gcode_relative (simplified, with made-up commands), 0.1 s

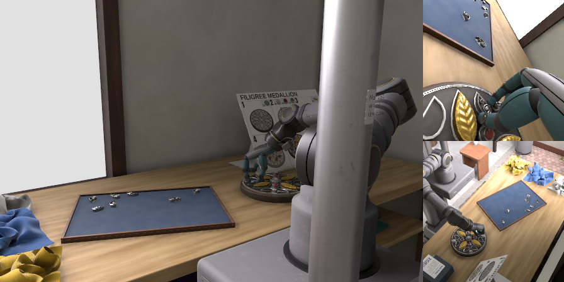R 504 -225 36, 1 3 -100, 79 61 3, 6, tips 13 26 104, 13 53 105, 5 37 60. Base. Camera -282 471 373, 80 -56 -21, -57 -82 0

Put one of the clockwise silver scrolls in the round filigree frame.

G91 G1 X0.0 Y0.0 Z0.0 A0.0 B0.0 C0.0 S2.5
